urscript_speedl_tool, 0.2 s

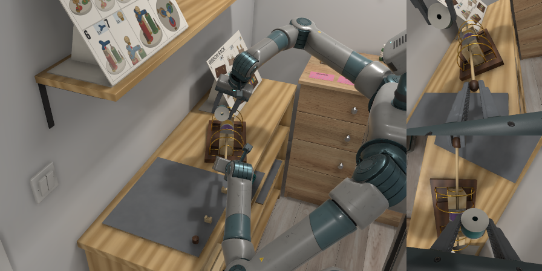R 76 865 1395, -27 92 28, -94 -32 14, 56. L 86 987 1228, -12 53 84, 94 34 -8, 21. Base. Camera 1894, 0 57 82, 100 0 0

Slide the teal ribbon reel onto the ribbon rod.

speedl(in_tool([-0.195, -0.094, 0.112, -0.10, -0.59, -0.09]), a=5) # right
rq_move(162) # right
speedl(in_tool([0.000, 0.000, 0.000, 0.00, 0.00, 0.00]), a=5) # left
rq_move(254) # left
set_base([0.000, 0.000, 0.00])
